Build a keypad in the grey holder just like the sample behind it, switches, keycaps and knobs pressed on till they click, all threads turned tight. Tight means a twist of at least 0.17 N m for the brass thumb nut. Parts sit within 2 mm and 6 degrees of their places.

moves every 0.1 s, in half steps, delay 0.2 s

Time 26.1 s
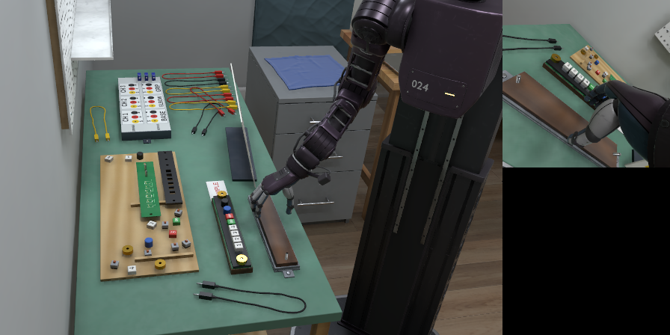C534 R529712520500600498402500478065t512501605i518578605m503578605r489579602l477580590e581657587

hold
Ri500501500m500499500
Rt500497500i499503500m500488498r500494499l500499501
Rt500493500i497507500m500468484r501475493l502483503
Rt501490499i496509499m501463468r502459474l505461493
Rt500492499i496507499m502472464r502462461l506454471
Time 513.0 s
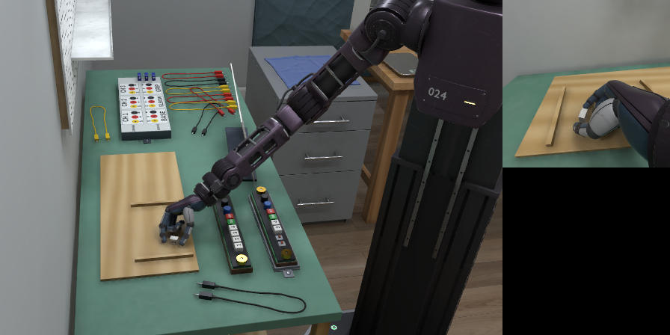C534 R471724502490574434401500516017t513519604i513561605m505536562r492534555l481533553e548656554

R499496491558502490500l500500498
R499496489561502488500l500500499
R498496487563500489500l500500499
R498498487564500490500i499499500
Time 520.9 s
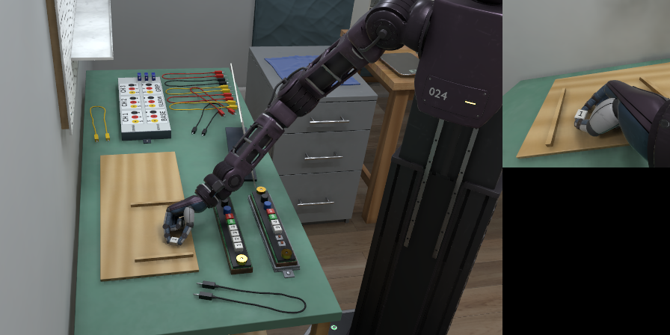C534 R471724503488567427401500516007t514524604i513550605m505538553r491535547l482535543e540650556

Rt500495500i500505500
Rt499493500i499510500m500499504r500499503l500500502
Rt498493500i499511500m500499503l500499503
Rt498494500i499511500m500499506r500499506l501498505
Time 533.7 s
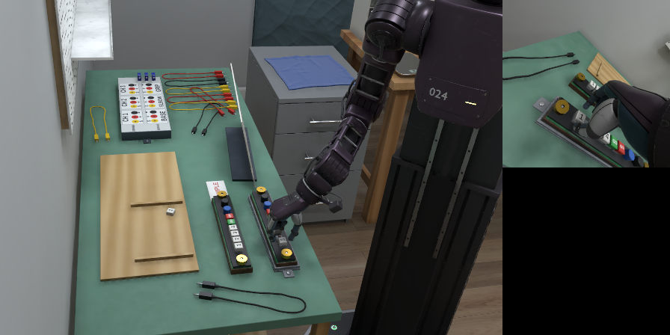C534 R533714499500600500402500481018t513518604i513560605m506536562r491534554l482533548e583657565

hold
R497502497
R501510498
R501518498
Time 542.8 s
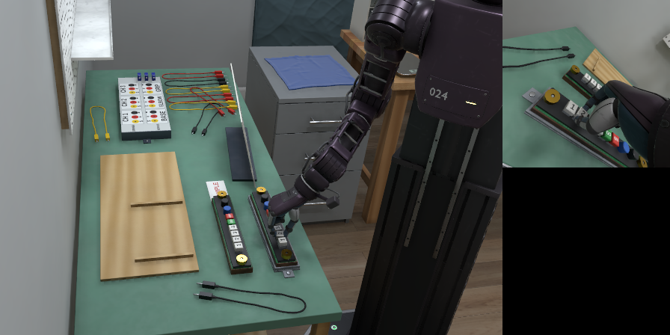C534 R533716505500600500402500482004t516528604i513552605m506538552r492536547l482535543e586655568

R502502494502494501500
hold
R499502496500498500500
hold
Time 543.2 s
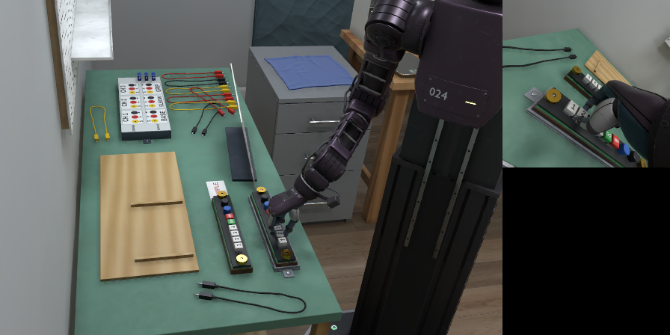C534 R533716504500600500402500479004t515528604i513552605m506538552r492536547l482535543e585655568

hold
hold
R501506496
R501512496
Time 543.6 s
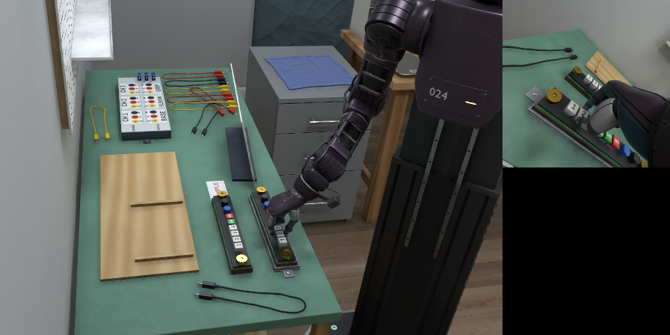C534 R533716504500600500402500478004t513528603i513552605m506538552r492536547l482535543e585654568

R501516496
R501516498
R499516497
R499512497
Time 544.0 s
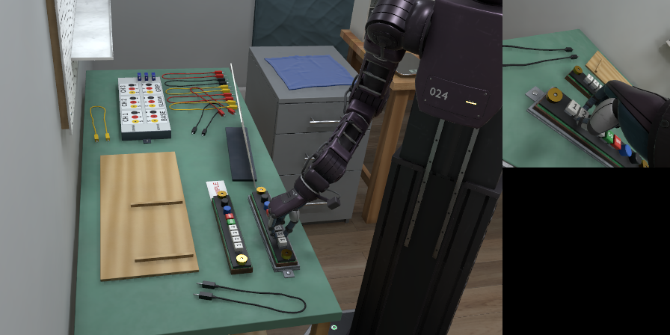C534 R533717504499600500402499478004t512528603i513552605m506538552r492536547l482535543e585655568

R501504498
R501496498
R501496498
hold
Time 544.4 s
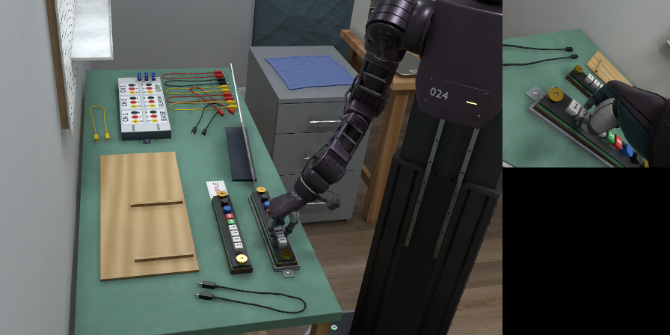C534 R533717504500600500402499478005t512528603i513552605m506538552r492536547l482535543e585655568

hold
Rt503522491i504478491
Rt501508498i501492498
Rt500499500i500501500
Rt500497500i500503500
Rt500495500i500505500
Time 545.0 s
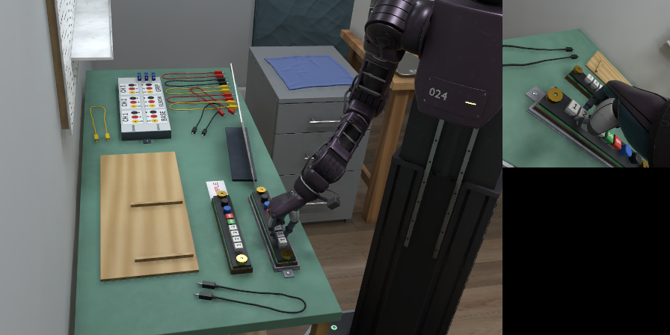C534 R533717504500600500402500478005t512527604i513552605m506538552r492536547l482535543e585655568

Rt500492500i500507500m500499504r500499504l500500501
Rm500499505r500499503l500498505
Rt501496500i500502500r500498506l500499504
R501492498m499500505r500500503l500499502
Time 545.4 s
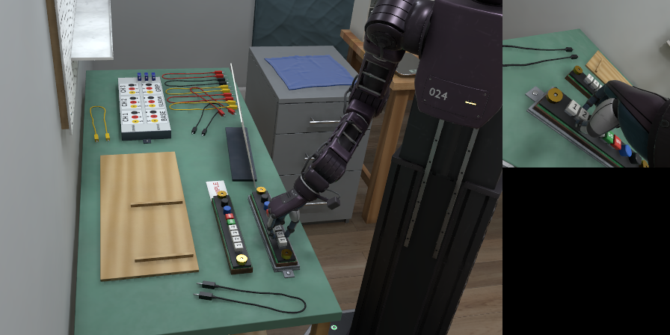C534 R533717504500600500402500478013t512522604i513557605m506538553r492536547l482535543e585655568

R499482497m499500505r500500503l500500501
R489478494r500500502l500500501
R477480492m500500503
R475488492r500499502l501499503
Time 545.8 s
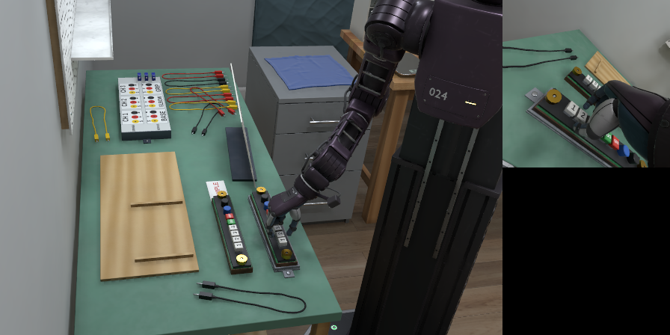C534 R533715504500600500402500478018t513518604i513560605m505537560r492535552l481533547e585654568

R479494493
R489498496
R496502499
R501510498
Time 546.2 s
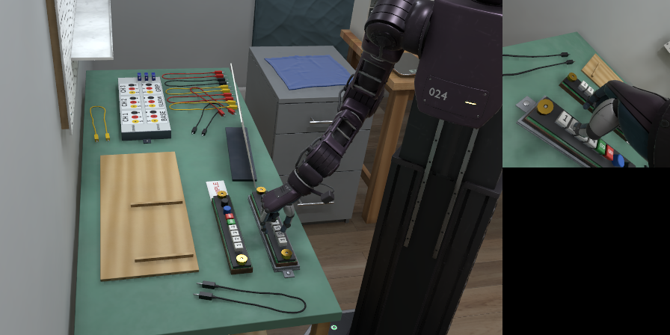C534 R528712503500600500402500478018t513518604i513560605m505537562r492534555l482533550e581655568

R501518498e494500498
R501522496
R501526498t500501501
R500528500
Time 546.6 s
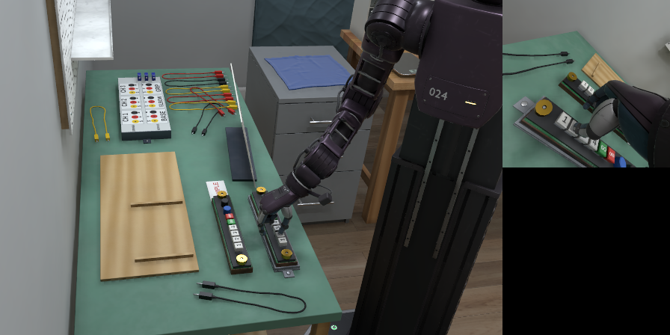C534 R528714503500600500402500478018t512518604i513560605m505537562r492534555l482532550e581655568

R500522500
R497500501t502500502
R497474501
R498442499
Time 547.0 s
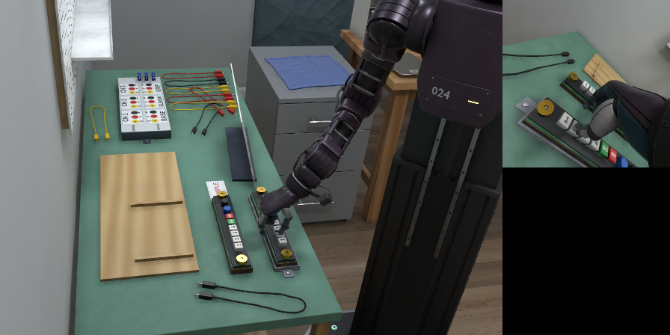C534 R528714503501600499402501478017t511519603i513560605m505537562r492534555l482532550e579655567

R503422499
R504432499t500500499e487488515
R503454499
R501478496
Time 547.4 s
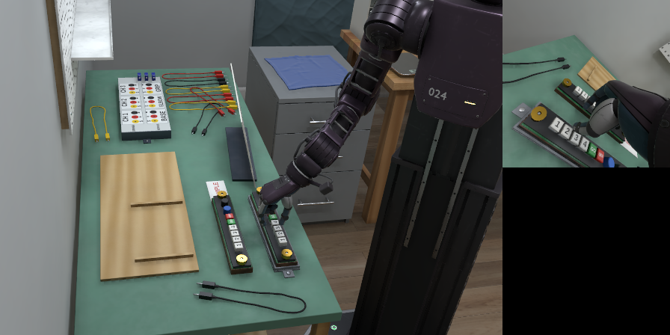C534 R528704503500600500402500478017t513519605i513560605m505537562r492534555l482532550e579654570

hold
hold
hold
hold
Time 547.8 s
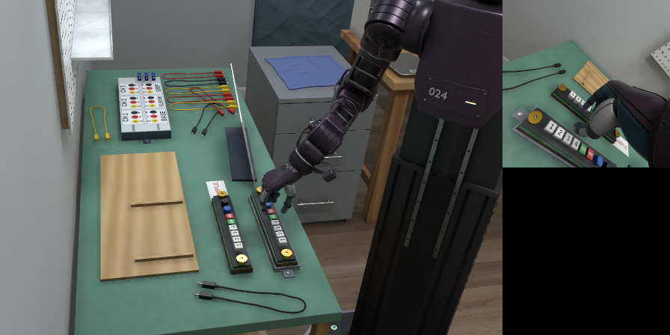C534 R528698503500600500402500478017t513519604i513560605m505537562r492534555l482532550e578653571

hold
hold
hold
hold
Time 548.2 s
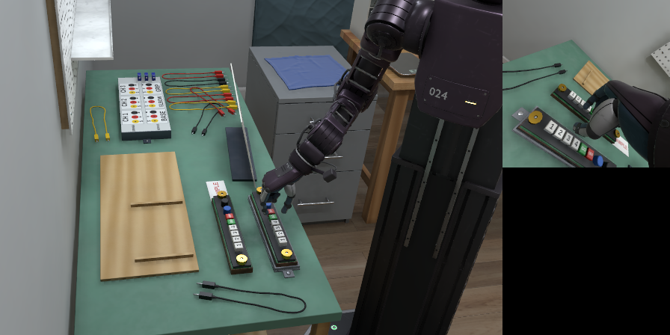C534 R528698503500600500402500478017t513519604i513560605m505537562r492534555l482532550e578653571

hold
hold
hold
hold
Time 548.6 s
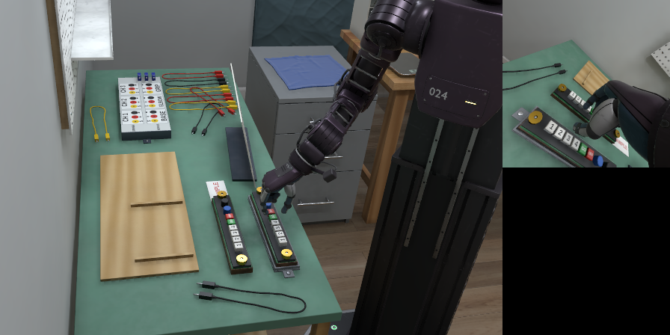C534 R528698503500600500402500478017t513519604i513560605m505537562r492534555l482532550e578653571

done
